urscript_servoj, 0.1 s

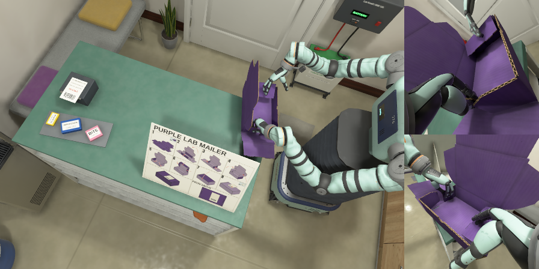R joints 40 22 -5 99 94 -117 63, 503 -119 963, -34 43 -84, 91 37 -18, 81, tips 12 -10 103, 17 89 104, 3 89 105. L joints 39 12 -12 95 58 -94 9, 562 83 917, 18 0 -98, -69 72 -13, 0, tips 3 -38 101, 17 -38 103, 7 -47 106. Torso joints 266. Base. Camera 771 665 2101, 2 -38 -92, -97 -23 8
servoj([0.6973, 0.3780, -0.0842, 1.7204, 1.6423, -2.0492, 1.0994]) # right
rq_move(0) # right
set_thumb([0.012, -0.010, 0.103]) # right
set_index([0.017, 0.089, 0.104]) # right
set_middle([0.003, 0.089, 0.105]) # right
servoj([0.6823, 0.2093, -0.2050, 1.6600, 1.0123, -1.6342, 0.1554]) # left
rq_move(255) # left
set_thumb([0.003, -0.038, 0.101]) # left
set_index([0.017, -0.038, 0.103]) # left
set_middle([0.007, -0.047, 0.106]) # left
set_torso([0.266])
set_base([0.000, 0.000, 0.0000])

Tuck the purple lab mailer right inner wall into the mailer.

servoj([0.7134, 0.3558, -0.0680, 1.6881, 1.6176, -2.0598, 0.9527]) # right
set_thumb([0.013, -0.010, 0.104]) # right
set_index([0.017, 0.090, 0.104]) # right
set_middle([0.001, 0.089, 0.105]) # right
servoj([0.7158, 0.2313, -0.2147, 1.5974, 1.0818, -1.6353, 0.0542]) # left
set_thumb([0.024, -0.067, 0.083]) # left
set_index([0.016, -0.021, 0.093]) # left
set_middle([0.004, -0.035, 0.100]) # left
set_base([0.000, 0.000, -0.0003])
